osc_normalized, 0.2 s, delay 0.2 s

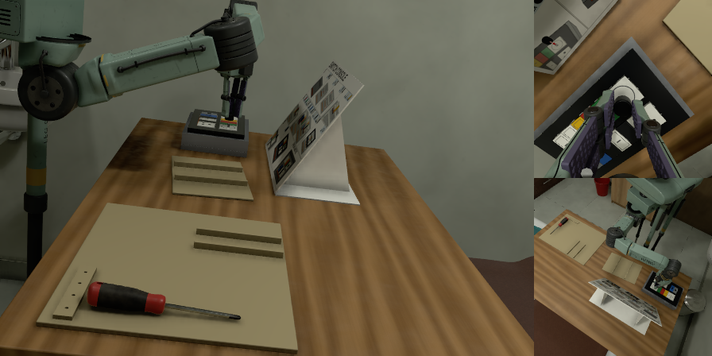R 446 478 107, 0 0 -100, -43 -90 0, 22. Base. Camera 939 -1144 454, -21 93 -29, 96 26 14

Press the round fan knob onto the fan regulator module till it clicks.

[-0.001, 0.001, -0.029, 0.000, 0.000, 0.000, 0.80, 0.000, 0.000, 0.000]
